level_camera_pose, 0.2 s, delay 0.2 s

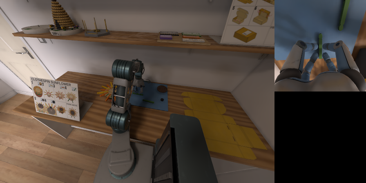R 10 620 647, 0 100 0, -87 0 -50, 28, tips 0 -23 157, 23 0 158, 0 23 157, -23 0 158. Base. Head -78 44. Camera 674, 0 69 72, 100 0 0
R502655412500600500413500450028t500500500i500500500m500500500r500500500 B500500500 E500500

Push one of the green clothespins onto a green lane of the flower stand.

R502659412500600500413500451019t500505500i495500500m500496500r505500500
